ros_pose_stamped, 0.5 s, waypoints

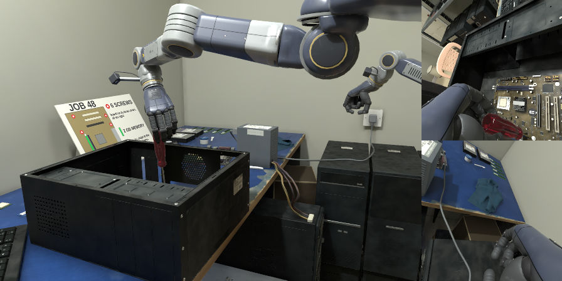R 524 -341 192, 0 0 -100, 99 17 0, 8, tips 18 31 106, 18 63 108, 7 43 74, -10 40 66, -22 39 60. L 482 458 200, 9 -15 -98, 99 -13 11, 22, tips 14 -30 124, 21 -69 125, 3 -65 125, -13 -62 121, -28 -65 109. Base. Camera -439 681 411, 90 -38 -24, -39 -92 -2
right_pose: {position: {x: 0.5240, y: -0.3405, z: 0.1918}, orientation: {x: -0.644, y: -0.765, z: 0.001, w: 0.001}}
right_gripper: {position: 0.0076}
right_thumb: {thumb_x: 0.0179, thumb_y: 0.0306, thumb_z: 0.1064}
right_index: {index_x: 0.0179, index_y: 0.0633, index_z: 0.1082}
right_middle: {middle_x: 0.0066, middle_y: 0.0431, middle_z: 0.0735}
right_ring: {ring_x: -0.0102, ring_y: 0.0401, ring_z: 0.0656}
right_little: {little_x: -0.0217, little_y: 0.0389, little_z: 0.0597}
left_pose: {position: {x: 0.4816, y: 0.4576, z: 0.1996}, orientation: {x: 0.752, y: 0.653, z: -0.017, w: 0.085}}
left_gripper: {position: 0.0223}
left_thumb: {thumb_x: 0.0145, thumb_y: -0.0297, thumb_z: 0.1239}
left_index: {index_x: 0.0205, index_y: -0.0687, index_z: 0.1247}
left_middle: {middle_x: 0.0033, middle_y: -0.0651, middle_z: 0.1250}
left_ring: {ring_x: -0.0129, ring_y: -0.0622, ring_z: 0.1214}
left_little: {little_x: -0.0279, little_y: -0.0650, little_z: 0.1089}
base: {forward: 0.0000, left: 0.0000, turn_left: 0.000}

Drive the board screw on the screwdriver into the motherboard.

right_pose: {position: {x: 0.5239, y: -0.3400, z: 0.1920}, orientation: {x: -0.644, y: -0.765, z: 0.001, w: 0.001}}
right_gripper: {position: 0.0077}
right_thumb: {thumb_x: 0.0180, thumb_y: 0.0305, thumb_z: 0.1064}
right_index: {index_x: 0.0170, index_y: 0.0635, index_z: 0.1081}
right_middle: {middle_x: 0.0058, middle_y: 0.0431, middle_z: 0.0734}
right_ring: {ring_x: -0.0103, ring_y: 0.0399, ring_z: 0.0651}
right_little: {little_x: -0.0213, little_y: 0.0388, little_z: 0.0593}
left_pose: {position: {x: 0.4823, y: 0.4573, z: 0.1885}, orientation: {x: 0.726, y: 0.681, z: -0.020, w: 0.088}}
left_gripper: {position: 0.0068}
left_thumb: {thumb_x: 0.0192, thumb_y: -0.0655, thumb_z: 0.1080}
left_index: {index_x: 0.0199, index_y: -0.0411, index_z: 0.1138}
left_middle: {middle_x: 0.0045, middle_y: -0.0545, middle_z: 0.1202}
left_ring: {ring_x: -0.0129, ring_y: -0.0626, ring_z: 0.1214}
left_little: {little_x: -0.0278, little_y: -0.0656, little_z: 0.1089}
base: {forward: 0.0005, left: 0.0005, turn_left: 0.000}
